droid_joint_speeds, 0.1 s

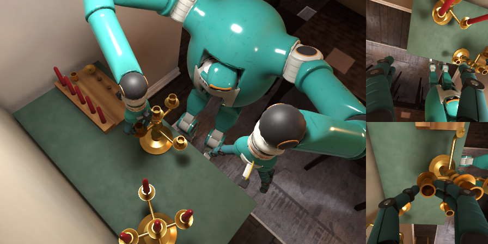R joints 129 57 -109 103 -64 69 67, 463 -130 255, -1 -1 -100, -100 9 0, 29, tips 0 -24 146, 12 22 146, -12 22 147. L joints 114 63 -61 84 -73 114 -37, 489 208 441, 0 0 -100, 0 -100 0, 126, tips 0 75 145, 12 -74 147, -12 -74 147. Torso joints 458. Base. Camera 746 138 1014, -44 -17 -88, -52 85 10

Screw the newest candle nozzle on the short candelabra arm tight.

[-0.15, 0.05, 0.26, 0.03, -0.16, 0.14, -1.93, 0.76, 0.000, 0.000, 0.000, 0.000, 0.000, 0.000, 0.000, 0.000, 0.000, 0.02, 0.01, 0.01, 0.00, 0.00, 0.01, 0.01, 0.00, 0.000, 0.000, 0.000, 0.000, 0.000, 0.000, 0.000, 0.000, 0.000, -0.004, 0.000, 0.000, 0.00]
